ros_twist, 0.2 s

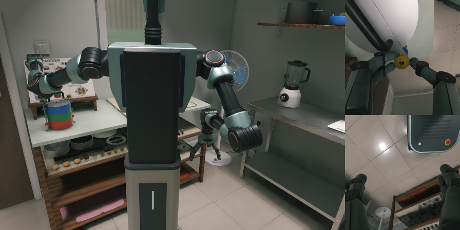R 162 -267 794, 0 0 -100, 0 100 0, 126, tips 0 -75 146, 12 74 147, -12 74 147. L 467 652 996, 0 0 -100, -96 -29 0, 23, tips 0 21 145, 12 -19 146, -12 -20 146. Base. Camera -888 -12 1465, 92 -7 -38, -6 -100 3

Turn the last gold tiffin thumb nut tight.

right_twist: {linear: {x: 0.000, y: 0.000, z: 0.000}, angular: {x: 0.00, y: 0.00, z: 0.00}}
right_gripper: {position: 0.126}
right_thumb: {thumb_x: 0.000, thumb_y: 0.000, thumb_z: 0.000}
right_index: {index_x: 0.000, index_y: 0.000, index_z: 0.000}
right_middle: {middle_x: 0.000, middle_y: 0.000, middle_z: 0.000}
left_twist: {linear: {x: 0.003, y: -0.005, z: 0.003}, angular: {x: 0.04, y: -0.02, z: 1.87}}
left_gripper: {position: 0.023}
left_thumb: {thumb_x: 0.000, thumb_y: 0.000, thumb_z: 0.000}
left_index: {index_x: 0.000, index_y: 0.000, index_z: 0.000}
left_middle: {middle_x: 0.000, middle_y: 0.000, middle_z: 0.000}
cmd_vel: {linear: {x: 0.000, y: 0.000}, angular: {z: 0.00}}
